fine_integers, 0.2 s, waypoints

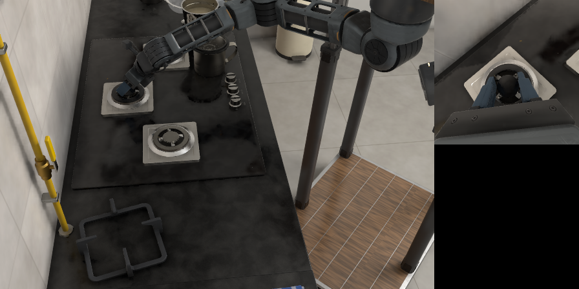R 598 -710 56, 14 -61 -78, -98 -21 0, 48. Camera 1409 328 1058, -55 -45 -70, -63 78 0
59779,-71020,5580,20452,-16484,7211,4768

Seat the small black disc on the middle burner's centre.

59782,-70948,5412,20449,-16477,7220,3781
